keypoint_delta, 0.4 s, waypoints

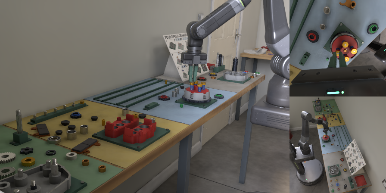R 231 321 1445, 0 100 0, 99 0 16, 8. Base. Camera 1283, 1 27 96, 100 -3 0

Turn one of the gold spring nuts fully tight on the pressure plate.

R502514501495500498504500497 B500500500
